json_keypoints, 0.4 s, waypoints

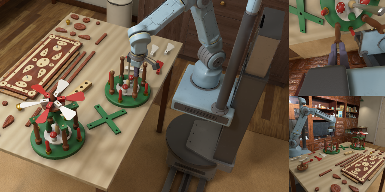R 327 398 189, 0 0 -100, 0 -100 0, 6. Base. Camera -42 1494 1163, 20 -69 -69, -93 -35 8
{"arm": {"points": [326.3, 397.7, 308.9, 326.6, 410.7, 188.9, 326.5, 384.5, 188.9]}, "base": [0.0, 0.0, 0.000]}

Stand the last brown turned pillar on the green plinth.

{"arm": {"points": [326.5, 396.6, 303.8, 326.7, 406.6, 183.8, 326.6, 386.6, 183.8]}, "base": [0.0, 0.1, 0.000]}
